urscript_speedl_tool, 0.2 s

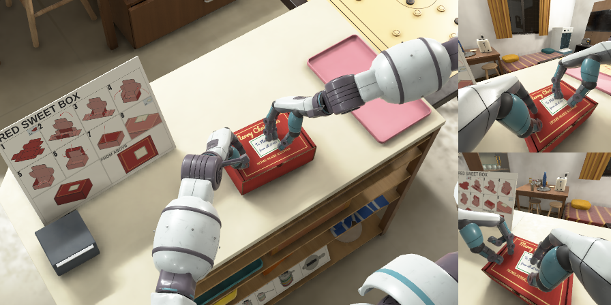R 142 1524 941, -29 88 -38, -62 13 77, 21, tips 21 37 153, 30 78 154, 6 79 155. L 47 1535 891, 49 86 13, 24 1 -97, 5, tips 23 -40 154, 24 -77 155, 9 -54 93. Base. Camera 1627, 1 86 51, 100 -1 0

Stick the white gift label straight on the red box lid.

speedl(in_tool([-0.003, 0.013, -0.003, -0.07, -0.25, -0.09]), a=5) # right
rq_move(201) # right
set_thumb([0.000, 0.000, 0.000]) # right
set_index([0.000, 0.000, 0.000]) # right
set_middle([0.000, 0.000, 0.000]) # right
speedl(in_tool([0.000, 0.000, 0.000, 0.00, 0.00, 0.00]), a=5) # left
rq_move(245) # left
set_thumb([0.000, 0.000, -0.005]) # left
set_index([0.000, 0.000, 0.000]) # left
set_middle([0.000, 0.000, 0.000]) # left
set_base([0.000, 0.000, 0.00])
